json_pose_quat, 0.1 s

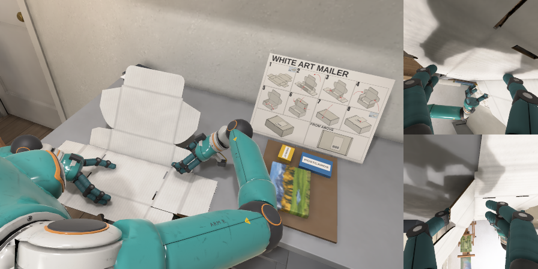R 511 -145 848, -6 71 -70, -100 -8 0, 57, tips 0 -39 145, 12 35 146, -12 35 146. L 353 29 823, 32 -74 -60, 88 46 -9, 122, tips 0 70 146, 12 -69 147, -12 -69 146. Base. Camera -47 -401 1503, 71 24 -67, 37 -93 5
{"right": {"position": [0.511, -0.145, 0.848], "rotation": [0.260, -0.679, 0.625, 0.285], "gripper": 0.057, "thumb": [0.000, -0.039, 0.145], "index": [0.012, 0.035, 0.146], "middle": [-0.012, 0.035, 0.146]}, "left": {"position": [0.353, 0.029, 0.823], "rotation": [0.361, 0.444, 0.775, -0.268], "gripper": 0.122, "thumb": [0.000, 0.070, 0.146], "index": [0.012, -0.069, 0.147], "middle": [-0.012, -0.069, 0.146]}, "base": [0.000, 0.000, 0.000]}

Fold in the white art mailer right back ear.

{"right": {"position": [0.501, -0.167, 0.835], "rotation": [0.258, -0.682, 0.625, 0.280], "gripper": 0.060, "index": [0.012, 0.038, 0.147], "middle": [-0.012, 0.038, 0.147]}, "left": {"position": [0.350, 0.032, 0.809], "rotation": [0.336, 0.429, 0.790, -0.281], "thumb": [0.000, 0.071, 0.146], "index": [0.012, -0.068, 0.146]}}
